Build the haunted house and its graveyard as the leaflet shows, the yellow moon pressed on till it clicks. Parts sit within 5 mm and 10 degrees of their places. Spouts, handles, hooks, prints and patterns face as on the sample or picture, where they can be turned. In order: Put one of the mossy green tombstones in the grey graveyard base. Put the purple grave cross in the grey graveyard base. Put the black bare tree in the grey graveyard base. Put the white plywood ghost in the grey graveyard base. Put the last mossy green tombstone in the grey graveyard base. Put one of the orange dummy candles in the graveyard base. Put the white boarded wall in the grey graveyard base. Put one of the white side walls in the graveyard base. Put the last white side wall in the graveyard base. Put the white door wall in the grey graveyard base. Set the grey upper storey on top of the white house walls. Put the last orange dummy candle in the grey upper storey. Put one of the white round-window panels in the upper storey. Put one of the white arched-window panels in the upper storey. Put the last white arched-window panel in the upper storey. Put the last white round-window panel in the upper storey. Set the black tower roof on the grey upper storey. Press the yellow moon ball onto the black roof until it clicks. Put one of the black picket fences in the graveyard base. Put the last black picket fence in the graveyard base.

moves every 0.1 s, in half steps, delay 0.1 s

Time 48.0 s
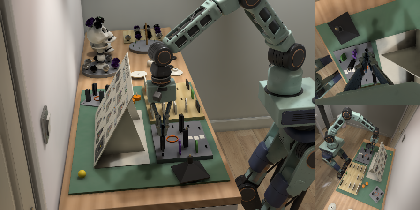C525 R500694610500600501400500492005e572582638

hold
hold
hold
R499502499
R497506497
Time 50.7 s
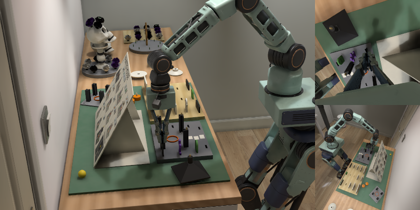C525 R499699610501600500400501492005e569585637

R500502500500500500512
hold
hold
hold
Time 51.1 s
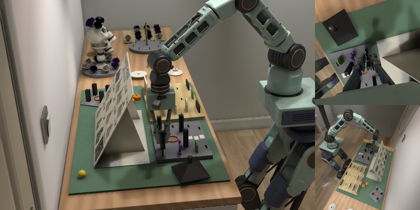C525 R499700610501600500400501492018e569585637

hold
R500488500
R501472499
R500452500
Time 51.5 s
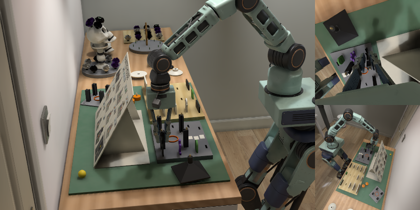C525 R499696610501600500400501492018e570584638

R501438504
R508444524
R515458548
R523472577
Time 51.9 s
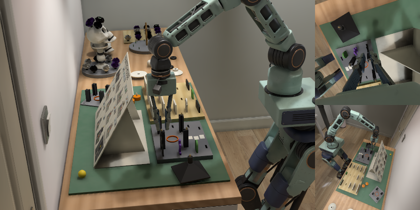C525 R501685617500600500400500492018e575578642

R529482597500498500500
R532490608
R533496610501498499504
R532500605
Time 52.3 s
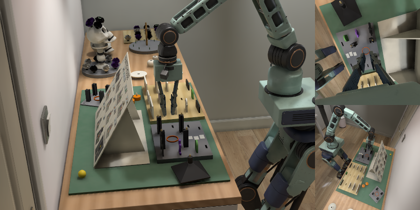C525 R508683637500600500400500491021e583570653

R533504607
R532506605
R532508608
R532510608501498499500
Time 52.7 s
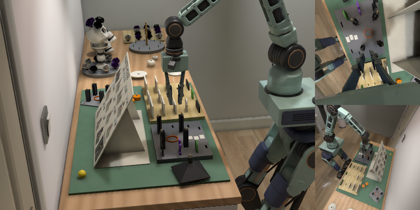C525 R516684663500600500400500490022e589566662

R533514607
R533516607
R532520605
R530526598501498501500
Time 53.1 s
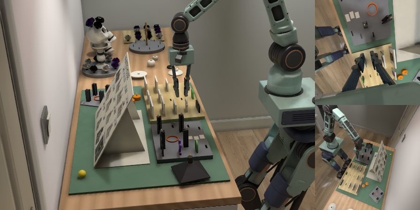C525 R522688683501600500401500489022e591565668

R527532587
R520532560
R511528532501500499500
R502516513
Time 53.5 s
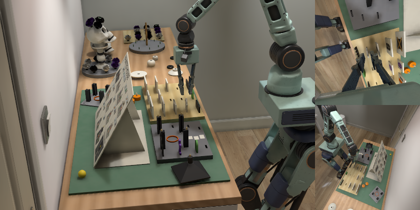C525 R527694697500600499401500489022e588566672

R500506503
hold
hold
R500510500
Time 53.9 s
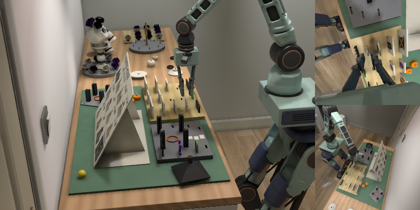C525 R527695697500600500401500489022e587566672

R500522500
R499536501
R499546501
R500542500
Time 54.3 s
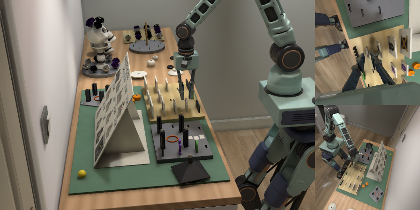C525 R527703697501600500401501489022e582569672

R501528501503500500478
R500514500
R499506499
R500502500
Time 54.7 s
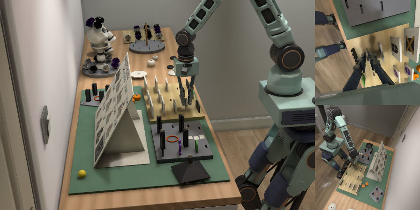C525 R527706697501600501401501489005e579570672

hold
hold
hold
hold
R500488500
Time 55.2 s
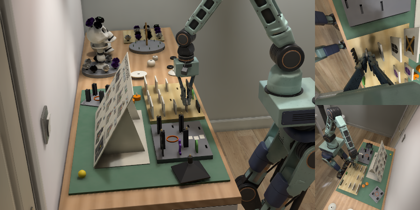C525 R527706697501600501401501489005e579570672

R500472500
R500454492
R499444475500502500500
R497448442
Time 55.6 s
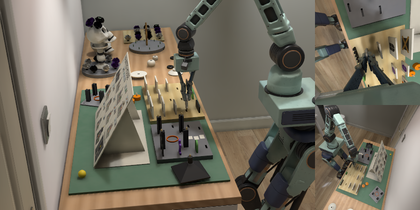C525 R527697695500600501401500489005e586567671

R498462412
R499482397499502499500
R499498394497502500500
R498516401
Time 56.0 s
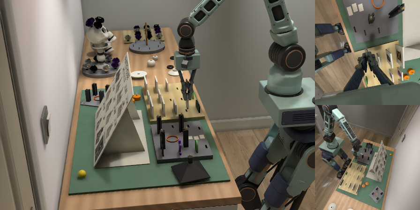C525 R526692675501600501400501491005e592565666

R498530415
R499536446
R501532476499502501500
R501518493
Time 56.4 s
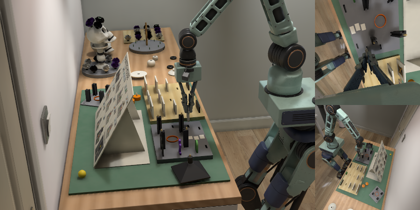C525 R526700662500600501400500491005e588567661

hold
hold
hold
R499502501
R500506500500500497500
